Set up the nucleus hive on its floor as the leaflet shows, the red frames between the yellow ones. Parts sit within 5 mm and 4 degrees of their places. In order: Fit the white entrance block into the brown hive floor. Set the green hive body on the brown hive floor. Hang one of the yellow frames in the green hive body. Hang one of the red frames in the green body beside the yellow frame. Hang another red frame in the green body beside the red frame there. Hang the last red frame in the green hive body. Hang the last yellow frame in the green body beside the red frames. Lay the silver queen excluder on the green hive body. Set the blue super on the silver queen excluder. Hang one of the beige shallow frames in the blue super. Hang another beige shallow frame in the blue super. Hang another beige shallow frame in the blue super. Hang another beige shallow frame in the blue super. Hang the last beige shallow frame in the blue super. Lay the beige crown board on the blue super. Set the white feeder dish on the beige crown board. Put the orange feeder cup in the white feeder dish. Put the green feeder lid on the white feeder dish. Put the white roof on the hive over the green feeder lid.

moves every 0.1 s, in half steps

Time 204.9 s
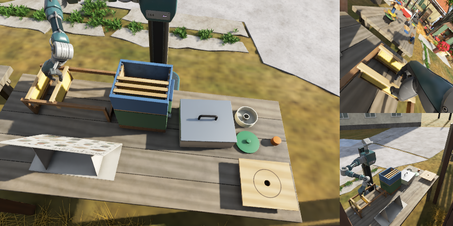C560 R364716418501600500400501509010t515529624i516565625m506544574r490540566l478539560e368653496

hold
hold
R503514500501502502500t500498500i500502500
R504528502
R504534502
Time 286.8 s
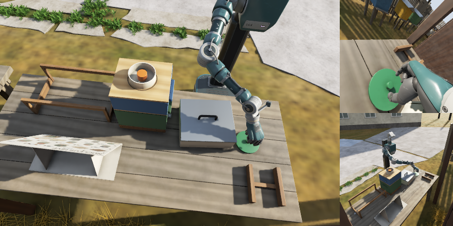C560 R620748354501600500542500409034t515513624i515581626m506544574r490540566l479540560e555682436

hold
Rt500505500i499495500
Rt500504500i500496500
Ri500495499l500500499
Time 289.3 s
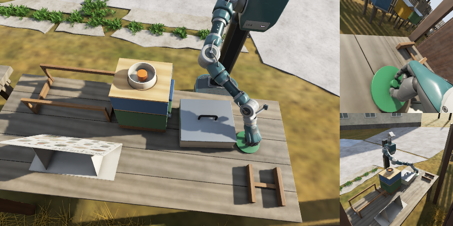C560 R620755354501600500541499409017t515525624i515570626m506544574r490540566l479539560e557685437

Rt500504500i500494500
Rt500502500i501493500
Rt500499500i501493500
Ri501492500
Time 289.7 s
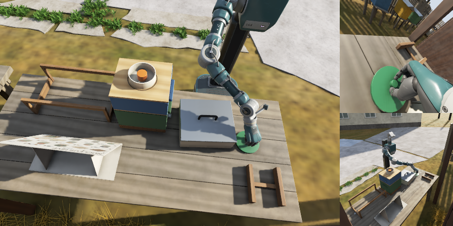C560 R620755354501600500541499409013t515526625i516564626m506544574r490540566l479539560e557685437

Ri501492499
hold
Rt500508499i500493498m500500499
Rt501515496i501489496m500500497r500500497l500500498
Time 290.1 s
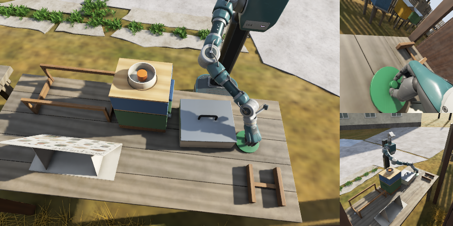C560 R620755354501600500541499409012t515525625i516560626m506544574r490540566l479539560e557685437

Rt501519495i502486495l501500497
Rm500500497r500500497
Rt501517496m500500497r500500497l501501497
Rt501516496i502486495m500500497r500500497
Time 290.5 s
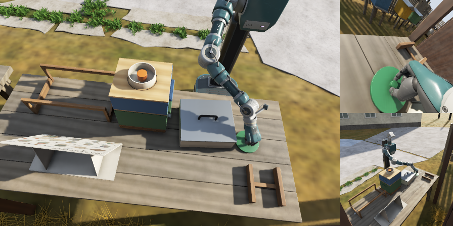C560 R620755354501600500541499409010t515526625i516559626m506544570r490540562l479539556e557685437

Rm500500497r500500497l500500498
Rm500500497r500500497l500500498
R500498503
R500476503m500500497r500501497l500501498
R500446503t501514496i502488496m500500497l500501498
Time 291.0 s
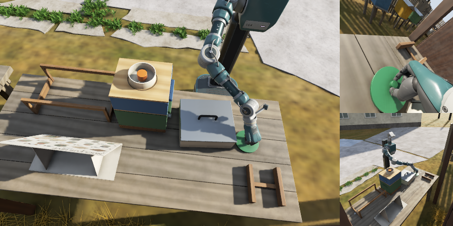C560 R620755354501600500541500409010t515526625i516559626m506544567r490540559l479539554e556684437

R500408503t501510498i501492498
R495384504t501508498i501494498r499502499l500501499e474440493
R484368506500504500500t501509498i501492498
R471368512500506500500l500501500
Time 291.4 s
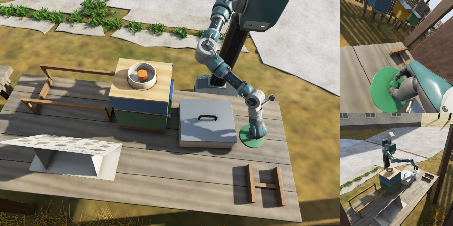C560 R618732354501600500540499408011t515526624i515560626m506544564r490542557l478541552e550673436

R454374517500510500500t501510498i502490497
R440382522501512502500t501511497i502488496m500500499
R422394526501516502500t501513497i502487496r500501499l500500499e441442529
R409406529501518502500t501515496i502486495m500501499
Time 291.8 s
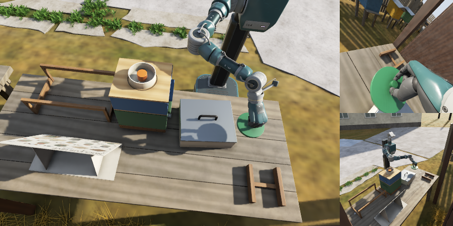C560 R606709358500600500532499405010t515526624i516560626m506544564r490542557l478542552e539662441

R398418533500522500500t501516496i502485495
R390428537502524499500
R386440538502526499500t502516496
R383446538501526502500e439476561
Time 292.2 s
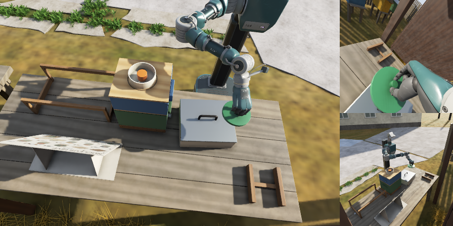C560 R586695364501600500519499402011t515527624i515560626m506545563r490543556l478541551e524656452

R383450538501526502500e445478562
R383446538501524502500e449482564
R382448539500524500500t501513496i502487495e453488565
R380448538500526500500t501512497i502489496e460484562
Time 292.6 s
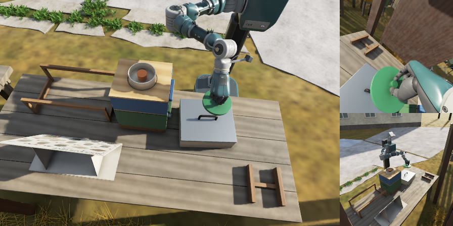C560 R562685372501600500501500400010t515527624i515560626m506545563r490543556l478541551e513652465

R382448539501526502500t501507499i501493498
R383446538501526502500m500499501r500500501l501500501
R383446538500526500500t501508498
R382448539500526500500r500499501
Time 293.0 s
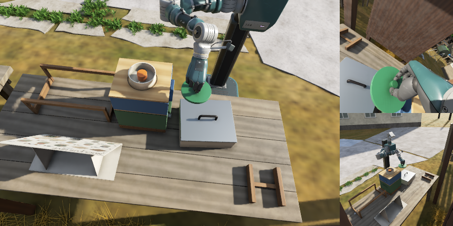C560 R537674379501600500483500402011t515526625i515560626m506545564r490543556l478541551e507649477

R382448539501526502500
R383446538501526502500e486486540
R383446538501526502500i501491497m500500501r500500501l500500501
R383446538500526500500i501492498
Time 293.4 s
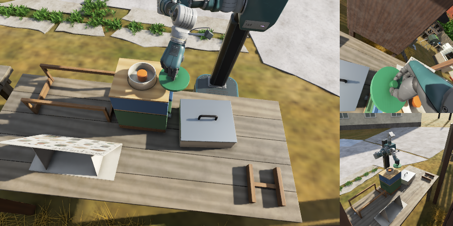C560 R509662388501600500463500407011t515527624i515561626m506544564r490542557l478541552e504647485

R382448539500526500500
R383454538500524503500
R395488536500522503500t501510498i502490497m500500499r500500499l500500499
R411524530501520502500t500511498i502488496
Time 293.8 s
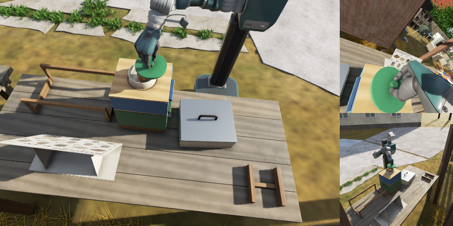C560 R488654394501600500449500414011t515527624i515561626m506544565r490542558l478541553e503646489

R444546521t500513497i502487495r500501498
R476548509498506501500t500508498i501492497m500501499
R500530503498502501500i501493498
R504510502m500500501r500499501
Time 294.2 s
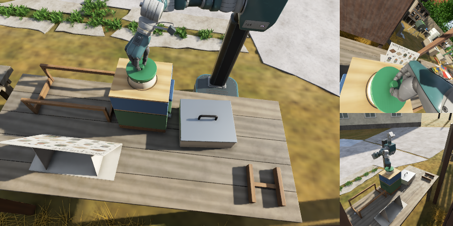C560 R477664397501600500442500418011t514526624i516560626m507545563r490543556l478541552e501649493

Rt501509498i501492498l501500501
Rt501507499i501492498
hold
hold
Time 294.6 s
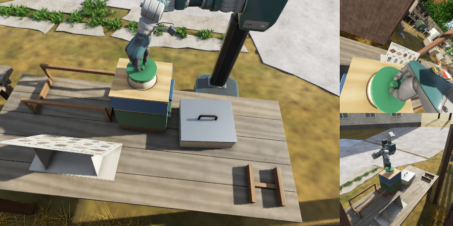C560 R478664397501600500442500418011t515527624i515560626m507544565r490542558l478541552e501649493

R504510499
R505522496
R505526496
R503520500e498500504
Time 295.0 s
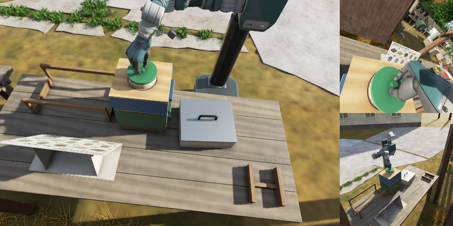C560 R478667396501600500442500418011t515526625i515560626m507544565r490542558l479541552e501651493

R503510503
hold
Rt501508498
Rt501509498
Rt501511497i501491497
Rt502512497i502489496m500500499r500501499l500500499
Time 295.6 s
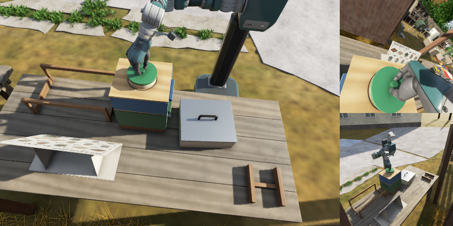C560 R478669396501600499442500418011t515527624i516560626m507544564r490542557l478541552e501650494

Rt501510498i501491497
Rt500503499i500497499r500500499
Rt500499500i500501500m500500501r500499501l500500501
Rt500498500i500502500m500500501
Rt500498500i500503500
Rt500498500i500503500
Rt500495500i499508500m500500501r500500501l501500501
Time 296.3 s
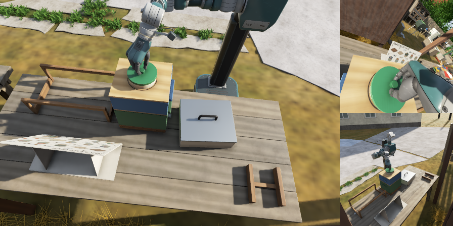C560 R478669396501600500442500418014t515524624i516562625m507545565r490542558l478541553e501650494

Rt500494500i499514500m500500502r500500502l501498503
Rt500497500i499515500m500497505l500499502
Rt500501500i499512500m500498505r500497504
R503498500i500507500m500500506r500498504l500500502
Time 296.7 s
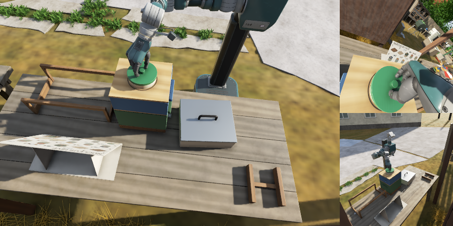C560 R478669396501600500442500418024t515520624i515575625m507542569r490541560l478540555e501650494

R503488500m500501505
R504478502t501505499i501497500r500501503l501499504
R503472503t501510498i501489499m500500499r500501500l501500501
R503476503t501515497i501483498m500500497r500500497l501501498
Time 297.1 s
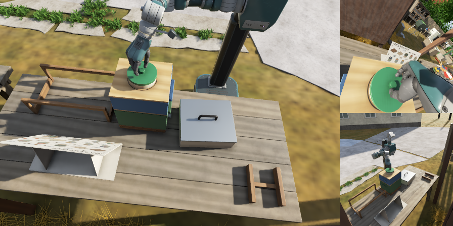C560 R478666396501600500442500418019t515525624i515574625m507543574r490540564l479539558e501649493

R503484503t500496501i500499501m499500501r500500502l500500502
Ri499504501r500500502l500500502
Rm500500502r500500502l500499503
Rm500500501r500500501
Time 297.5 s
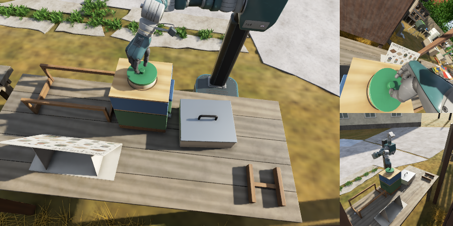C560 R478664396501600500442500418020t515522625i515572625m506543574r490540565l479540559e502649492

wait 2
Rt500499500i500502501
Rt499492501i501509502m500500510r499500503l500499501
Rt500484501i501517501m498514533r499502526l501498514
Rt500474500i502524499m497544548r496527551l499510538
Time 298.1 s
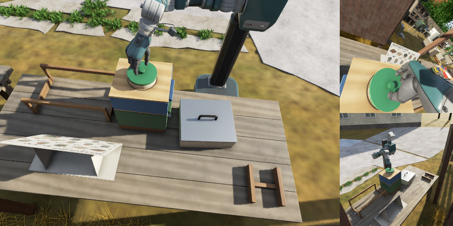C560 R478664396501600500442500418033t515514626i516581627m506543587r490539572l479538563e502649492

Rt501478499i505521498m498558539r496555551l494541547
Rt500484498m500551518r498559530l490562530
Rt500491498i504507499m501526503l493552507
Ri502505499m500510499r502516499l499526495
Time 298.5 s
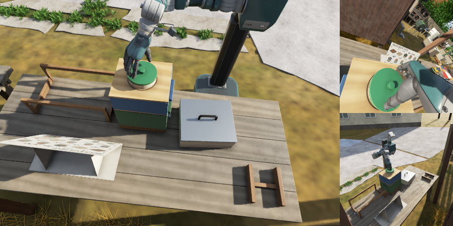C560 R478664396501600500442500418096t515491624i520603625m504603626r487597623l471593608e502649492

Rr501510498l502510495
R506486501t500506501i500493501m500495500r500498499l501485504
R514462498500496500500t500512501i500487501m500489500r500490499l500495503
R539456494500490500500t500515501i500486501m500488500l500496502
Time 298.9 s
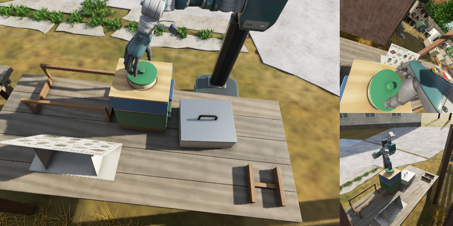C560 R479660396501600500444500417084t515497625i521595626m504598625r488596622l472592608e502648491

R580480483500480500500t500512500i500489500m500489500r500489500l501499501
R610512476500472503500t500511500i500489500m500488500r500488500l501490502
R625532471500468500500t500512500i500489500m500488500r500488500l500488501e502504493
R626542473500468500500t500512500i500489500m500488500r500488500l500490500
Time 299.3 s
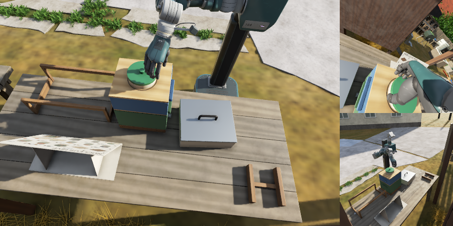C560 R501663391500600500461500408056t515512625i521581626m504584625r488582622l473581610e503648489

R626544473500468500500t500510500i500489500m500488500r500490500l500492499
R627546472500466500500t500508500i500495500m500495500r500495500l500497500
R627544472499466498500t500502500i500496500m500495500r500496500l500497500
R626546473499468498500t500503500m500497500
